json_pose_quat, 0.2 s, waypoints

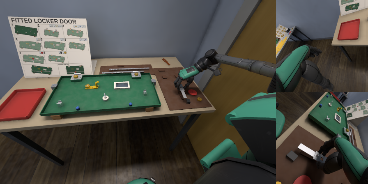R 418 -547 48, 0 0 -100, 44 90 0, 23, tips 15 28 124, 23 66 125, 6 66 125, -10 42 56, -21 41 52. L 399 399 260, 1 -1 -100, -94 -34 -1, 96, tips 15 12 123, 21 -106 124, 4 -106 125, -13 -107 122, -28 -104 102. Base. Head -30 40. Camera 118 -43 498, 60 -38 -70, -49 -87 5
{"right": {"position": [0.418, -0.547, 0.048], "rotation": [0.002, 0.227, 0.974, -0.001], "gripper": 0.023, "thumb": [0.015, 0.028, 0.124], "index": [0.023, 0.066, 0.125], "middle": [0.006, 0.066, 0.125], "ring": [-0.010, 0.042, 0.056], "little": [-0.021, 0.041, 0.052]}, "left": {"position": [0.399, 0.399, 0.260], "rotation": [0.000, -0.819, 0.573, -0.005], "gripper": 0.096, "thumb": [0.015, 0.012, 0.123], "index": [0.021, -0.106, 0.124], "middle": [0.004, -0.106, 0.125], "ring": [-0.013, -0.107, 0.122], "little": [-0.028, -0.104, 0.102]}, "base": [0.000, 0.000, 0.000], "head": [-0.518, 0.692]}

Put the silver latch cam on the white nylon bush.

{"right": {"position": [0.420, -0.542, 0.096], "rotation": [0.001, 0.228, 0.974, -0.001], "gripper": 0.008, "thumb": [0.017, 0.050, 0.117], "index": [0.022, 0.054, 0.122], "middle": [0.005, 0.055, 0.121], "ring": [-0.010, 0.044, 0.055], "little": [-0.021, 0.042, 0.051]}, "head": [-0.517, 0.691]}
